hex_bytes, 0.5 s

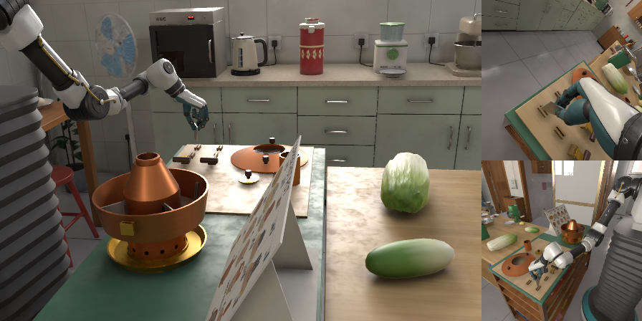R -173 472 1577, -2 100 0, 98 2 20, 0, tips 15 39 124, 24 52 126, 7 53 124, -10 41 57, -22 41 51. Base. Camera 567, -1 36 93, 100 4 0

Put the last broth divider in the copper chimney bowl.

72B7FE6BD82980B397FFF80080080080080080080080080080181A7F1800800800800800800
